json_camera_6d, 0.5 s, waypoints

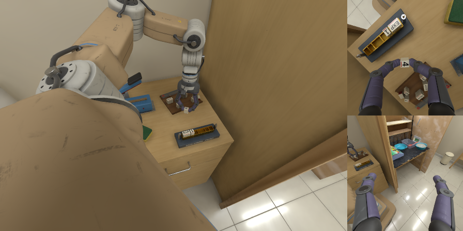R 375 316 -76, 39 -33 86, 90 34 -28, 126, tips 0 -74 146, 0 74 147. L 59 -32 641, -2 76 65, -95 -21 22, 14, tips 0 15 145, 0 -16 146. Base. Head 58 50. Camera 591, 0 -64 -76
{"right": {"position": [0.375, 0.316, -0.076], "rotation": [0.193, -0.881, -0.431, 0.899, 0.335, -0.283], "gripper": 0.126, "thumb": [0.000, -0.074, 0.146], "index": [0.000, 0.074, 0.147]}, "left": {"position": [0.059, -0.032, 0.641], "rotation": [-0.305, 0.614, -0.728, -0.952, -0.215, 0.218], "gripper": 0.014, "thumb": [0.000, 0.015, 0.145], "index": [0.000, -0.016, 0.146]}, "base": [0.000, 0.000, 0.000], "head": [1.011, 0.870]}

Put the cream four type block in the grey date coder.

{"right": {"position": [0.375, 0.317, -0.076], "rotation": [0.192, -0.881, -0.432, 0.899, 0.335, -0.282], "gripper": 0.126, "thumb": [0.000, -0.074, 0.146], "index": [0.000, 0.074, 0.147]}, "left": {"position": [0.101, 0.031, 0.595], "rotation": [-0.921, 0.160, -0.354, -0.356, -0.714, 0.602], "gripper": 0.000, "thumb": [0.000, 0.000, 0.139], "index": [0.000, 0.006, 0.136]}, "base": [0.000, 0.000, -0.001], "head": [1.010, 0.869]}
